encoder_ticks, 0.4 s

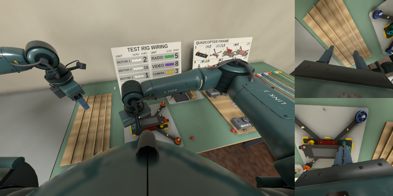R joints 85 8 -96 110 -97 85 75, 312 45 65, 0 0 -100, -46 89 0, 5. L joints 119 67 -117 122 -82 84 16, 377 286 149, 1 0 -100, -58 -81 -1, 62. Torso joints 372. Base. Head 0 48. Camera 108 0 479, 67 0 -74, 0 -100 0
3018,2136,955,3299,946,3017,2905,5,3397,2813,718,3437,1118,3004,2231,62,372,0,0,2048,2049,2593

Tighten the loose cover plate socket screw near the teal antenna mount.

3010,2137,961,3299,941,3025,3080,0,3397,2813,718,3437,1118,3004,2231,62,372,0,0,2048,2049,2593
